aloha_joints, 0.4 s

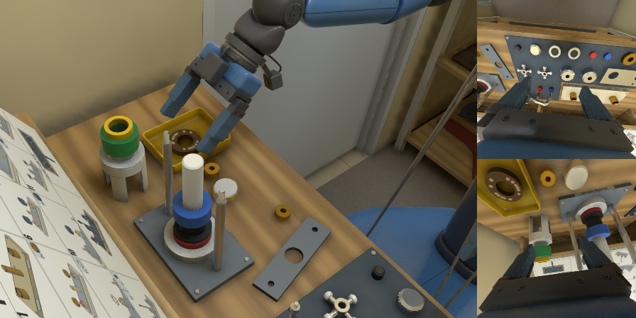R joints 3 6 95 7 -57 -10, 632 -220 132, 70 7 -71, -10 99 0, 86. L joints 1 0 123 0 -107 -1, 467 221 185, 28 0 -96, 0 100 0, 94. Torso joints 757. Base. Camera 916 297 703, -41 -54 -73, -84 54 6
[0.018, 0.003, 2.139, 0.006, -1.863, -0.018, 1.00, 0.050, 0.109, 1.658, 0.127, -0.988, -0.177, 0.91, 0.757, 0.000, 0.000, 0.000]

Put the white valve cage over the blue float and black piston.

[0.018, 0.003, 2.140, 0.005, -1.863, -0.018, 1.00, 0.164, 0.199, 1.463, 0.233, -0.904, -0.334, 0.91, 0.757, 0.000, 0.000, 0.000]
